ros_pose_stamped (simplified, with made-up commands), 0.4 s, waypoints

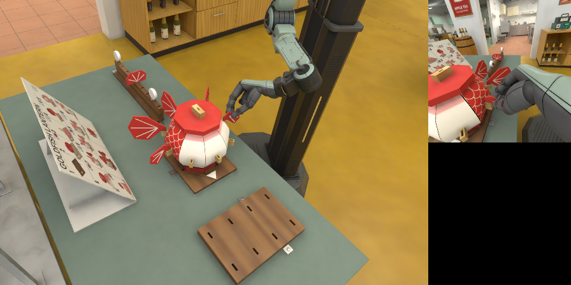R 289 296 918, 59 29 -76, 46 -89 3, 0, tips 19 47 149, 31 65 150, 8 65 150, -14 51 68. Base. Camera 488 1043 1584, -13 -67 -73, -99 12 6
pose: {position: {x: 0.2891, y: 0.2958, z: 0.9181}, orientation: {x: -0.909, y: -0.228, z: -0.342, w: 0.071}}
gripper: {position: 0.0000}
thumb: {thumb_x: 0.0194, thumb_y: 0.0468, thumb_z: 0.1487}
index: {index_x: 0.0313, index_y: 0.0651, index_z: 0.1502}
middle: {middle_x: 0.0080, middle_y: 0.0650, middle_z: 0.1500}
ring: {ring_x: -0.0136, ring_y: 0.0508, ring_z: 0.0682}
base: {forward: 0.0000, left: 0.0000, turn_left: 0.000}

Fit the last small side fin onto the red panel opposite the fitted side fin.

pose: {position: {x: 0.2897, y: 0.2952, z: 0.9081}, orientation: {x: -0.907, y: -0.234, z: -0.343, w: 0.069}}
thumb: {thumb_x: 0.0194, thumb_y: 0.0598, thumb_z: 0.1437}
index: {index_x: 0.0295, index_y: 0.0589, index_z: 0.1479}
middle: {middle_x: 0.0071, middle_y: 0.0583, middle_z: 0.1471}
ring: {ring_x: -0.0136, ring_y: 0.0518, ring_z: 0.0672}
